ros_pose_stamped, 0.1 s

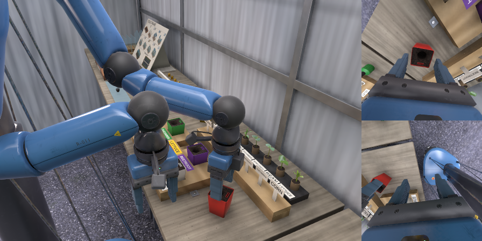R 260 -223 1002, 0 0 -100, -98 -17 0, 67. L 444 -160 943, 0 0 -100, 70 72 0, 67. Base. Camera 218 -656 1457, 20 84 -50, 97 -23 -1
right_pose: {position: {x: 0.2595, y: -0.2226, z: 1.0019}, orientation: {x: 0.766, y: -0.643, z: 0.002, w: 0.000}}
right_gripper: {position: 0.0666}
left_pose: {position: {x: 0.4444, y: -0.1599, z: 0.9428}, orientation: {x: 0.375, y: 0.927, z: -0.001, w: 0.001}}
left_gripper: {position: 0.0672}
base: {forward: 0.0000, left: 0.0000, turn_left: 0.000}

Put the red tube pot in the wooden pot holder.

right_pose: {position: {x: 0.2595, y: -0.2224, z: 1.0020}, orientation: {x: 0.766, y: -0.643, z: 0.002, w: 0.000}}
left_pose: {position: {x: 0.4436, y: -0.1596, z: 0.9195}, orientation: {x: 0.379, y: 0.925, z: -0.001, w: 0.001}}
base: {forward: -0.0001, left: -0.0001, turn_left: 0.000}
